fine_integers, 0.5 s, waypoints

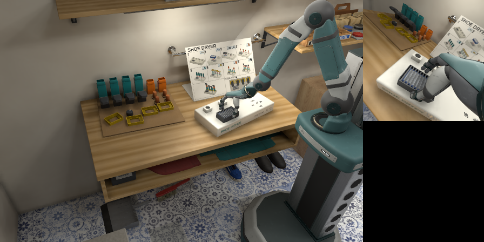R 322 -349 893, 25 6 -97, 25 -97 0, 69, tips 15 5 124, 24 89 126, 7 89 126. Base. Camera 976 650 1751, -30 -73 -62, -93 37 1
32201,-34895,89283,-30610,-3869,-4038,6893,1532,474,12434,2366,8869,12560,688,8865,12574,0,0,0

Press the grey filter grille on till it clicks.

33232,-36113,90919,-30592,-6063,-2433,6878,1533,511,12436,2361,8874,12570,683,8932,12572,-17,0,1
